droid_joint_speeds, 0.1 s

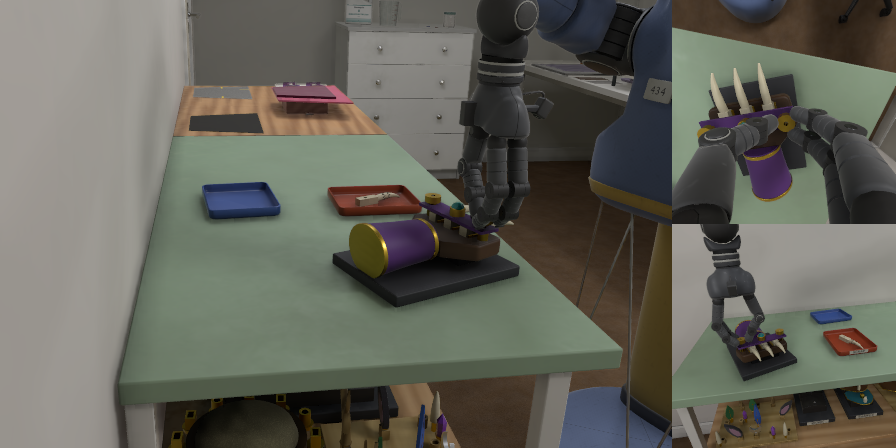R joints 114 12 -103 98 -80 22 100, 718 90 924, 0 0 -100, 24 97 0, 13, tips 0 -19 177, 15 17 178, -15 16 178. Torso joints 512. Camera 1366 749 1225, -49 -80 -34, -86 51 3

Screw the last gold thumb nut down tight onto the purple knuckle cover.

[-0.01, 0.01, 0.03, 0.01, -0.01, 0.01, 1.60, 1.00, 0.000, 0.000, 0.000, 0.000, 0.000, 0.000, 0.000, 0.000, 0.000, -0.009]
